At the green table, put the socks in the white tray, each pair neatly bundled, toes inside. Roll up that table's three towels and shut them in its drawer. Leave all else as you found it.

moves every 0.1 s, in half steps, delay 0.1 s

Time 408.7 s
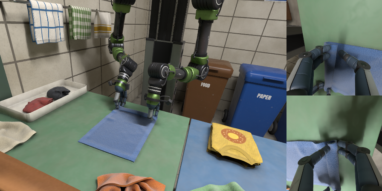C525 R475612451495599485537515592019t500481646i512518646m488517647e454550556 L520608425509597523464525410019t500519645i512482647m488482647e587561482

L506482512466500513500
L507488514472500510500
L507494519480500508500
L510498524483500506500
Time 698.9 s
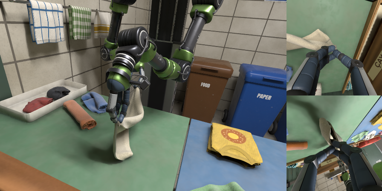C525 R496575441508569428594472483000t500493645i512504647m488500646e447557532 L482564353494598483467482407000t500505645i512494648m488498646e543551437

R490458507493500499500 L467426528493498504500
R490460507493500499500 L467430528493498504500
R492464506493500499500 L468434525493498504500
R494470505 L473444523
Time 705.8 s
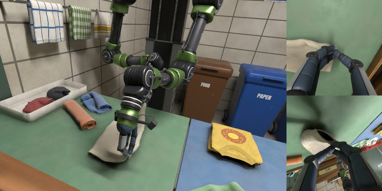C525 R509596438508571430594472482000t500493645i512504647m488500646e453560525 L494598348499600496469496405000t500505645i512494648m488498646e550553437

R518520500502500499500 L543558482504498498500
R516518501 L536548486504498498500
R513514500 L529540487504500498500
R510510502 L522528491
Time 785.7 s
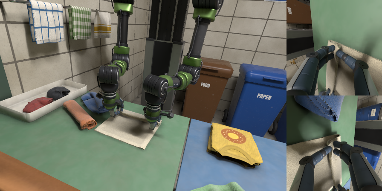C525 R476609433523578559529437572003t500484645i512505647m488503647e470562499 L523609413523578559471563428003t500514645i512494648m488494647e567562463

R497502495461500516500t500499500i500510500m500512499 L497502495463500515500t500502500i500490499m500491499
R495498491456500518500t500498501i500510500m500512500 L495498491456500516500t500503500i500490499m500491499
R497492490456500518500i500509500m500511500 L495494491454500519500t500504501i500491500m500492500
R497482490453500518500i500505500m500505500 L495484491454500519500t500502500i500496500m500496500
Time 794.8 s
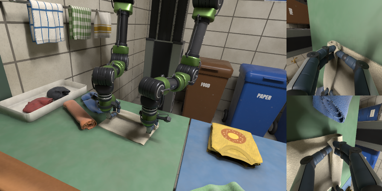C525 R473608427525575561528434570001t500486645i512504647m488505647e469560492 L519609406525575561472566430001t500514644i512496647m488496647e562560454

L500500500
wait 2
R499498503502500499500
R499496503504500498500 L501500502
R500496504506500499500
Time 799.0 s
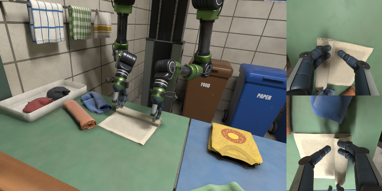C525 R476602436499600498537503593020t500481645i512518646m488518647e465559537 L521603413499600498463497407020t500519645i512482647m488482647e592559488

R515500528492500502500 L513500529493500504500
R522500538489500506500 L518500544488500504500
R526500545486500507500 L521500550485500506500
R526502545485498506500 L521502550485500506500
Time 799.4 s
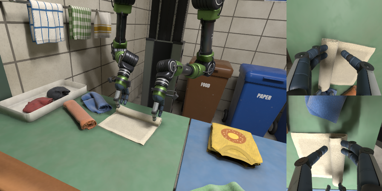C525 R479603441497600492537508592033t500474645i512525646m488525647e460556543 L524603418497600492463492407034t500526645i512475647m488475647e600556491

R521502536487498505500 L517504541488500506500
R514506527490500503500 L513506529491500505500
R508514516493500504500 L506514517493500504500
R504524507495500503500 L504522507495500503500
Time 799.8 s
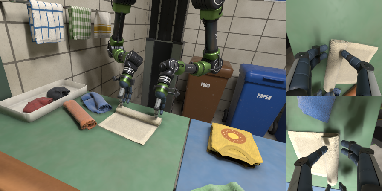C525 R482603446495599486537515592033t500474645i512525646m488525647e453554547 L526604423494599486464485408034t500526645i512475647m488475647e609553493

R502536504496500502500 L502536504
R500542500 L501542502496500502500
R500538500 L500538500
R500528500 L500528500
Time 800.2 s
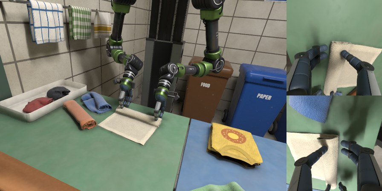C525 R482609446494599484537517592033t500474645i512525646m488525647e452553547 L526610424493598484464483408034t500526645i512475647m488475647e610552492

R500516500 L500518500
hold
hold
Rt500500501
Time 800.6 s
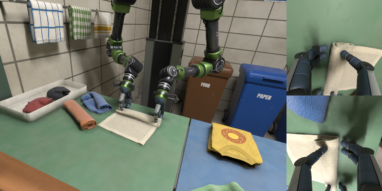C525 R482611446494598484537517591034t500474646i512525646m488525647e452553547 L526612424493598483464482409034t500526645i512475647m488475647e610552492

R500502500500500500500 L500502500t500501501
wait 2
R499502498t500506500i500495500m500495500 L499500498502500499500t500496501i500506500m500506500
R498500496502500499500 L499500494504500498500t500495500
R497498495504500498500t500506500m500495500 L499498494t500495500m500506500
R497498495t500506499i500495500m500495500 L499498494505500497500t500494500i500506500m500506500
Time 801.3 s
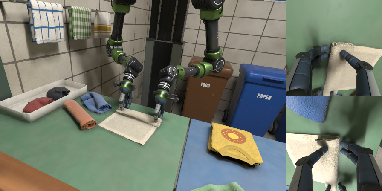C525 R482611445494598484536517591027t500477646i512521646m488521647e453554547 L526611423493598484464482408026t500523646i512479647m488479647e609552493

R498498496505500497500t500506499i500495500m500495500 L498498496505500497500t500495500i500506500m500506500
R498498496505500497500t500506500i500495500m500495500 L498498496505500497500t500494500i500506500m500506500
R499496498508500498500t500505500i500495500m500495500 L499498498507500496500t500494500i500506500m500507500
R498496496510500497500t500505500i500495500m500495500 L499498498509500495500t500494499i500506499m500507499
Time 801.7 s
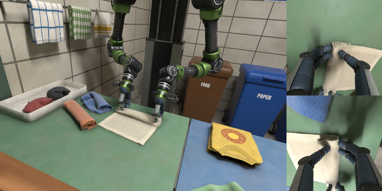C525 R481610445495599486537515592017t500482646i512517647m488516647e455554546 L526611422494599486463485408015t500518646i512485647m488485647e607553493

R498498496513500495500t500507500i500494500m500495500 L499498498513500495500t500494499i500506499m500507499
R498498496515500494500t500502499i500494499m500494499 L500498496515500494500t500498499i500506499m500507499
R499498498515500494500i500493499m500494499 L500498496515500494500m500507499
R499498498513500495500i500492499m500493500 L498498496513500495500i500506500m500508499
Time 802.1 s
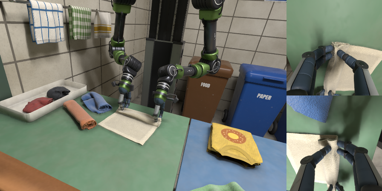C525 R481610444497600493537507593013t500483647i512514648m488512647e458556544 L525610422497600493463492407010t500516646i512489647m488489648e603555492

R499498498509500495500m500494500 L499498498509500495500i500507500m500508499
Rt500502499i500492499m500493499 L500500500t500499499i500507499m500509498
Ri500492499m500492499 Li500509498m500505498
Ri500491499m500492499 L500502500502500499500t500496498i500505497m500506497
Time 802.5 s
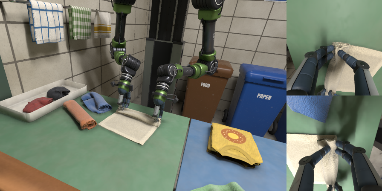C525 R481610444500600498537502593011t500481646i512511648m488508648e460556543 L525610422499600498463497407009t500518646i512492648m488493648e601556492

Ri500495498m500497499 Lt500491497i500507496m500508496
Rt500508498i500492496m500494497 Lt500487496i500510495m500511495
Rt500513496i500489494m500491495 Lt500486495i500511495m500512495
Rt500515495i500487494m500489495
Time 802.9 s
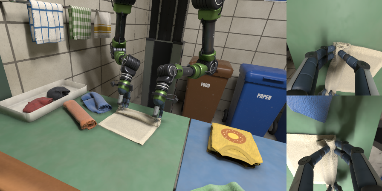C525 R481609444500600498537502593007t500482646i512508648m488504647e460556543 L525610422499600498463498407007t500517645i512493647m488494648e601556492

hold
Rt500513495
hold
R498502501502500499500 L503500501502500499500
R498500501506500499500 L503498501505500497500
R498496501510500497500 L504496503509500495500
R497494499513500495500 L505494504515500494500
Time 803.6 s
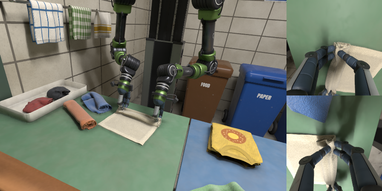C525 R481609444501600501537499593006t500483646i512508647m488504647e461557542 L526610422500600500463500407006t500517645i512493647m488494648e600556491

R497490499519500493500 L505490506519500493500
R497488499525500492500 L505488506526500489500
R497486499532500488500 L505486506529500487500t500488496
R497486499536500486500 L505486506536500486500
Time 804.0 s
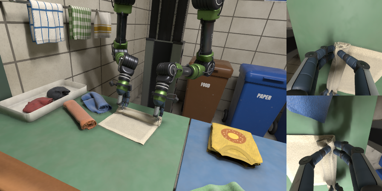C525 R481608444505599513537486592004t500484645i512505646m488504647e465559537 L526608423505599513463514408006t500516645i512493647m488494648e594558489

R496486497539500484500 L504484507539500484500
R496486497541500483500 L503484505541500483500
R496484497541500483500i500493497 L503486505543500482500
R498486496541500483500 L502488504543500482500
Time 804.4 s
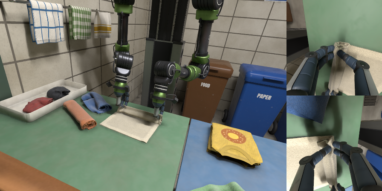C525 R481605444514593534535463586003t500484645i512504646m488504647e469561525 L527606425513593534466536413006t500516645i512492648m488493648e585561483

R498490496542500485500 L502490504543500482500
R497494495544500484500 L502494499543500482500
R497498495545500483500 L501498497544500482500
R496502493546500481500 L499502494547500482500
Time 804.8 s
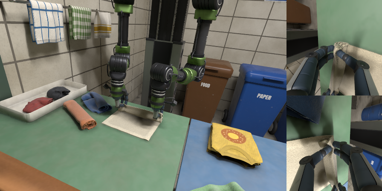C525 R481604444522581555530441575002t500485645i512504646m488504647e471562512 L527605425522581555470559425005t500515645i512492648m488493648e576562473

R496506493546500481500 L497506490547500482500
R495508491541500483500 L496506488543500482500
R494506489534500487500 L495506487535500484500
R493504486525500492500 L494504483524500490500
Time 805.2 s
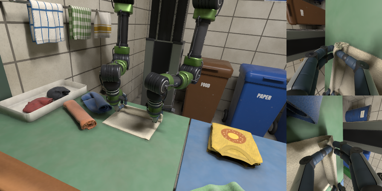C525 R480605443529563572523422559002t500485645i512504646m488504647e470562499 L527605424529563572477578442005t500515644i512492648m488493648e567562463

R490504480517500494500 L492504475517500494500
R489502474510500497500 L489502470
R487504471 L486502464
R486502469 L486502464
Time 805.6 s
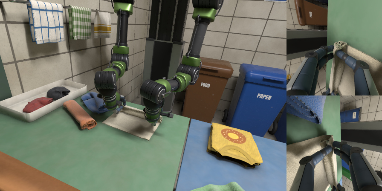C525 R478605439531556577520417552002t500485645i512504646m488505647e470560492 L525606420530556577479583448005t500514644i512492648m488493648e563561456

R487504471496500502500 L486502464496500500500
R487504471491500505500 L488504463490500503500
R488506472486500507500 L489506465485500506500
R490508476476500510500 L490508472477500507500
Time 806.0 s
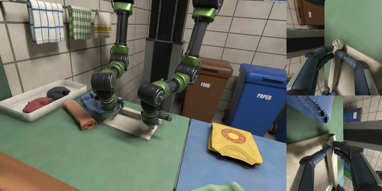C525 R476606434530559575521419555002t500485645i512504646m488505647e469559488 L523606414530559575478581445005t500515644i512492648m488493648e560560452

R492510480469500514500 L490510476468500512500
R494510485467500515500 L494510483466500513500
R495508491469500514500 L496508488468500512500
R498506496476500510500 L499506494475500508500
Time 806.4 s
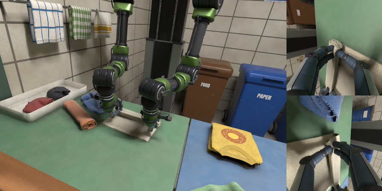C525 R475607430526572564526431567002t500485645i512504646m488504647e470561493 L521608410525572564473569433005t500515645i512493648m488494648e563561456

R499504498481500507500 L501504497480500506500
R499504498488502506500 L500504500487500505500
R500504500491502505500 L500502500
hold
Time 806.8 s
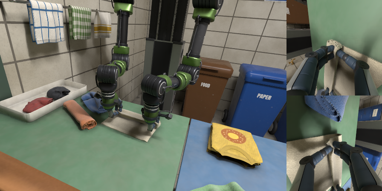C525 R475608430523578558529437573002t500485645i512504646m488504647e470561496 L521609409523578558471563428005t500516645i512493647m488494648e565561459

hold
hold
R498502501495500503500 L500502500492498502500
R499504498489500506500t500507497i500497498m500495496 L499504498487498505500t500492497i500507496m500506496
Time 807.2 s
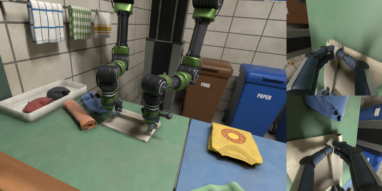C525 R475608430523579557529439573002t500485645i512504646m488504647e470561497 L521609409523579557470562427005t500516645i512493647m488494648e565561459

R497506495478500509500t500502499i500506500m500505498 L497508495477500507500t500497499i500498498m500497498
R497508490469500514500t500497501i500512501m500511500 L496508488468500512500t500502500i500491499m500490499
R495506487461500516500t500496501i500512501m500511500 L495506487463500515500i500491499m500490499
R494504483459500517500t500496501i500511500m500510500 L494502483459500517500t500502500i500492500m500491499
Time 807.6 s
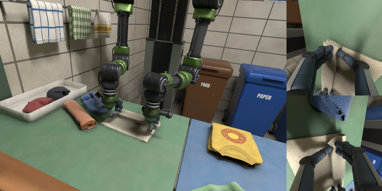C525 R474610428518587545533451581013t500483645i512513646m488513647e471562503 L520610407518587545468549419014t500517645i512486646m488486647e569562464

R493500481457500518500i500506500m500507500 L492498480457500518500i500495500
R492496480457500518500i500502500m500505500 L491496478457500518500i500497500m500497500
R492486480459500517500i500499500 L492488480459500517500
R494478483463500515500t500501500m500501500 L494480483463500515500
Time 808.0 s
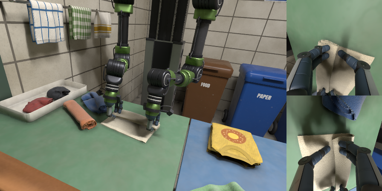C525 R473609424509597524536475590021t500481646i512519646m488521647e471562512 L519610403509597524464525410021t500518645i512480646m488480646e574562472

R497468490472500510500m500499500 L495468491472500510500i500501500m500501500
R500464500481500507500m500497500 L500462500480500508500m500502500
R503464505487500505500m500496500 L502464508487500505500i500502500m500503500
R504470512488500504500 L504470512489500506500i500502500
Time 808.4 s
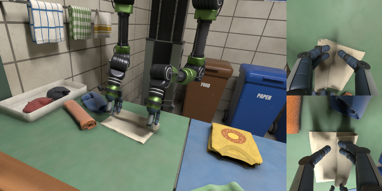C525 R472604423504599510537489592019t500482646i512517646m488519647e470562518 L518605402504599510463511408020t500518645i512481646m488481646e579562476

R506478515490500503500 L506480517491500505500
R508486520490500503500 L508486520491500505500
R512492528491500505500 L512492528490500503500
R516494535489500506500 L513494534490500503500
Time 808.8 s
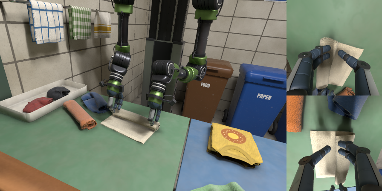C525 R473601425502600505537495593018t500482646i512517646m488517647e470562523 L519602405502600505463505407018t500518645i512483646m488483646e582561480

R517496541489500506500 L517496541488500504500
R518496543490500503500 L518496543489500506500
R514498540492500502500 L516498539
R511498530494500501500 L512498532495500503500
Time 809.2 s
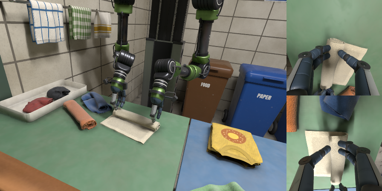C525 R476601431500600499537501593018t500482646i512517646m488517647e467560532 L521601411499600499463499407018t500518645i512483646m488483646e590560486

R507500519496500502500
hold
R500500504
hold
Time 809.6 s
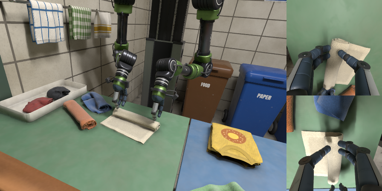C525 R476601433499600498537502593018t500482646i512517646m488517647e466559534 L522601413499600498463498407018t500518645i512483646m488483646e592559488

hold
hold
R505502509495500503500t500491500i500508500m500508500 L502502504495500503500t500508500i500492500m500492500
R506504515488500504500 L500504504488500504500
R508510525483500506500t500493500 L499510507483500506500
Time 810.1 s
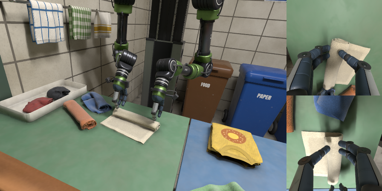C525 R477601434498600496537505593028t500476646i512522646m488522647e465559536 L522602413498600496463495407029t500523645i512478646m488478646e594558489

R508516529480500508500i500503500 L499514507480500508500
R508522525481500507500 L501522506481500507500
R506528515485498506500 L500528504483500506500
R503536505488498504500 L499536503
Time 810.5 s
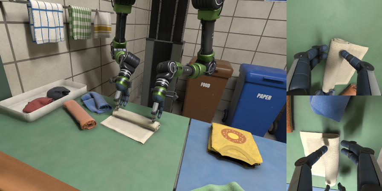C525 R478604438494599486537516592034t500474646i512525646m488525647e460556543 L522605414494599485464484408034t500526645i512475646m488475646e599556491

R501540502 L500542500493500504500
R500538500496500502500 L500538500
R500530500 L500530500
R500518500 L500518500
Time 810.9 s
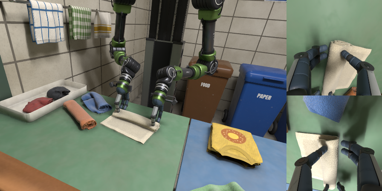C525 R478610438493598482536519591034t500474646i512525646m488525647e459556545 L522611414493598482464481409034t500526645i512475646m488475646e601556492

hold
hold
R500504500500500500500
Rt500499500
Lt500500501
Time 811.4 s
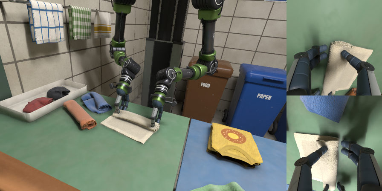C525 R478611438493598482536520591034t500474645i512525646m488525647e458555545 L522612414492598482464480409034t500526645i512475646m488475646e601556492

hold
Rt500503500i500496500m500496500 Lt500497500i500504500m500504500
R499500498502500499500t500504500m500495500 L501502497t500495500m500505500
R498500496504500498500i500495500m500495500 L500500496t500495500i500504500
R497498495t500504500i500495500m500495500 L500498496504500498500t500495500i500504500m500505500
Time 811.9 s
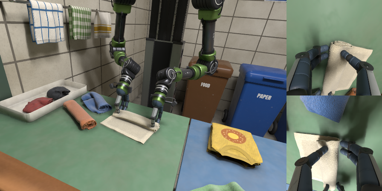C525 R478611437493598482536520591028t500476645i512522646m488521647e459556545 L522611413492598482464480409028t500524646i512478646m488479646e601556492

R497498495505500497500t500504500i500495500m500495500 L500498496505500497500t500495500i500504500m500505500
R498498496506500499500i500495500m500495500 L498498496507500496500t500495500i500504500m500505500
R498498496508500498500t500504501i500495500m500495500 L499498498507500496500t500494500i500504500m500505500
R499498498510500497500i500495500m500495500 L499498498509500495500t500494500i500504500m500505500
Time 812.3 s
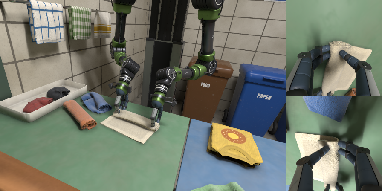C525 R477610437494599484536517592020t500479645i512517647m488516647e460556543 L521611413494599484463483408021t500521646i512482646m488483647e599557491

R498496496512500496500t500505500i500495500m500494500 L501498497512500496500t500499499i500505500m500506500
R498496496513500495500t500506500i500495500m500494500 L500498496515500494500t500500499i500505500m500506500
R498498496517500494500t500507499i500495500m500493499 L500498496517500494500i500505500m500507499
R499498498517500494500t500502499i500495500m500493499 L498498496517500494500i500506500m500507499
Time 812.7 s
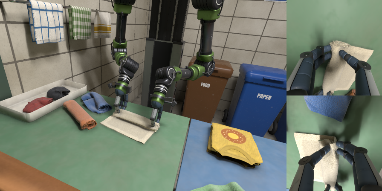C525 R477610436496600491537510592013t500482646i512512647m488512647e463557540 L521610412496600491463490408018t500521646i512485647m488487647e595558490

R499498498517500494500i500494500m500493499 L498498496515500494500i500506500m500507499
Ri500494499m500494499 L499498498511500494500t500499500i500507499m500507499
Ri500493499m500494499 Lt500499500i500507499m500507499
Rt500501499i500493499m500494499 Li500507499m500507499
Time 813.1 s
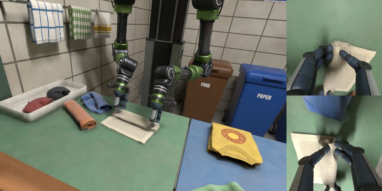C525 R477609436499600498537502593010t500481646i512508647m488507647e465559537 L521610412499600497463497407014t500522646i512490647m488492647e592559488

Ri500493499m500494499 Li500507499m500507499
Ri500495499m500496499 Li500507499m500507499
Rt500507498i500496497m500496498 Lt500498499i500507499
Rt500511497i500493496m500494497 Lt500496499i500504498m500504498
